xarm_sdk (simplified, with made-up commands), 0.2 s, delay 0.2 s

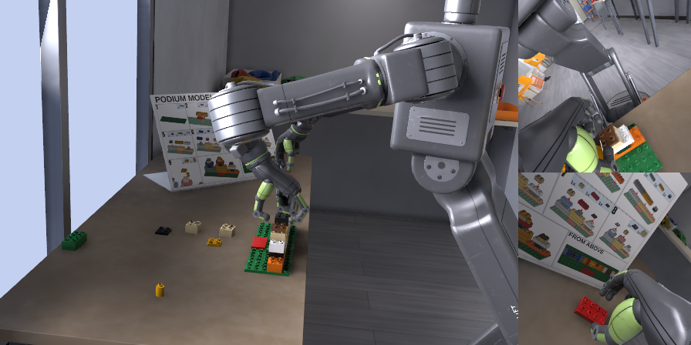R 550 -477 797, -1 1 -100, 73 -68 -1, 45, tips 15 16 124, 24 76 125, 6 77 125, -10 41 66, -21 39 60. L 318 125 839, -1 6 -100, 96 29 1, 24, tips 16 -20 107, 16 -74 108, 6 -43 69, -10 -41 60, -21 -39 55. Base. Camera -128 1256 1293, 39 -88 -27, -91 -42 6
right.set_servo_cartesian([550.0, -476.8, 797.1, -179.4, -0.2, 47.0])
right.set_gripper_position(400)
right.move_thumb(15.2, 16.5, 124.0)
right.move_index(23.6, 76.5, 125.1)
right.move_middle(6.3, 76.8, 125.4)
right.move_ring(-9.9, 40.7, 65.8)
right.move_little(-21.5, 38.8, 59.8)
left.set_servo_cartesian([317.6, 125.4, 838.6, 179.6, -3.2, 106.7])
left.set_gripper_position(212)
left.move_thumb(16.5, -19.6, 106.6)
left.move_index(16.4, -74.0, 107.7)
left.move_middle(6.2, -43.2, 69.2)
left.move_ring(-9.9, -40.8, 59.9)
left.move_little(-21.3, -39.1, 54.6)
base.move(0.0, 0.0, 0.0)

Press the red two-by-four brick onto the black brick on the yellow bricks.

right.set_servo_cartesian([549.6, -476.0, 797.7, -179.4, -0.2, 47.0])
right.set_gripper_position(396)
right.move_thumb(15.2, 16.6, 124.0)
right.move_middle(6.3, 76.8, 125.5)
right.move_ring(-9.9, 40.7, 65.1)
right.move_little(-21.3, 38.8, 59.8)
left.set_servo_cartesian([317.3, 126.9, 843.0, 180.0, 0.4, 106.2])
left.set_gripper_position(124)
left.move_thumb(17.4, -25.1, 106.4)
left.move_index(17.2, -64.6, 107.7)
left.move_middle(6.2, -43.3, 74.4)
left.move_ring(-9.9, -40.5, 66.3)
left.move_little(-20.9, -39.4, 59.9)
